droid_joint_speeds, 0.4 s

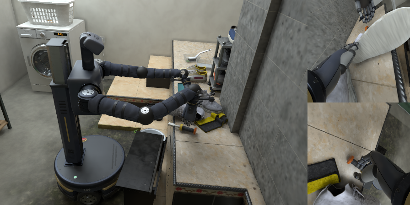R joints 88 28 -69 58 76 -107 143, 669 -226 756, 25 51 -82, -35 -74 -57, 16, tips 15 31 124, 21 62 126, 4 62 125, -13 62 122, -27 65 109. L joints 78 10 -55 36 95 -69 -56, 720 36 712, 6 -19 -98, -32 93 -20, 29, tips 55 -104 74, 27 -143 97, 4 -153 102, -18 -145 97, -40 -123 85. Torso joints 402. Base. Camera 270 -1307 1564, 12 84 -53, 99 -11 6

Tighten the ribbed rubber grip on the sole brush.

[0.05, -0.03, -0.10, -0.01, 0.07, -0.08, 0.00, 0.65, -0.001, -0.026, 0.001, 0.000, 0.025, 0.000, 0.000, 0.025, 0.003, 0.000, 0.028, 0.000, -0.001, 0.026, 0.000, 0.00, 0.00, 0.00, 0.00, 0.00, 0.00, 0.00, 0.70, 0.000, 0.000, 0.000, 0.000, 0.000, 0.000, 0.000, 0.000, 0.000, 0.000, 0.000, 0.000, 0.000, 0.000, 0.000, -0.002, 0.000, 0.000, 0.000]
